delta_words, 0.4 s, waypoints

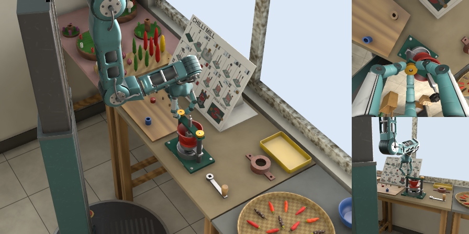R 18 1423 1561, 5 100 -7, 60 -9 -80, 25, tips 0 -19 151, 19 11 152, -18 11 152. Base. Camera 1590, 0 68 73, 100 0 0

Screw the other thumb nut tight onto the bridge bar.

R right 0 tipaway 1 cw 28 tipright 2 close 15t500503499i494496497m507496497
